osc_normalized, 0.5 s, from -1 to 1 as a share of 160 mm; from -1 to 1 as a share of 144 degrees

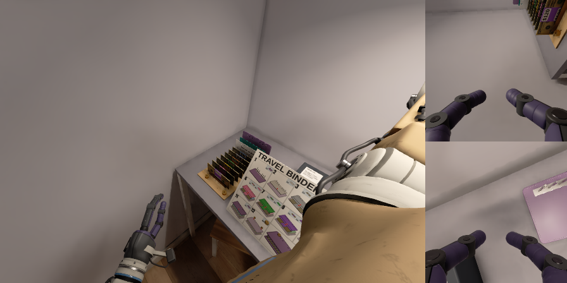R -12 -806 114, 13 -30 -94, -91 35 -24, 23, tips 0 -20 146, 0 20 146. L 368 -106 230, 66 -75 0, 0 0 -100, 23, tips 0 20 146, 0 -20 147. Base. Head -40 39. Camera 78 -59 668, 59 -50 -63, -65 -76 0

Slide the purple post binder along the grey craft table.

[-0.525, -0.228, -0.137, -0.135, 0.107, 0.105, 0.63, 0.000, 0.000, 0.000, 0.000, 0.000, 0.000, 0.000, 0.000, 0.000, 0.000, 0.000, 0.000, 0.63, 0.000, 0.000, 0.000, 0.000, 0.000, 0.000, 0.000, 0.000, 0.000, 0.000, 0.000]
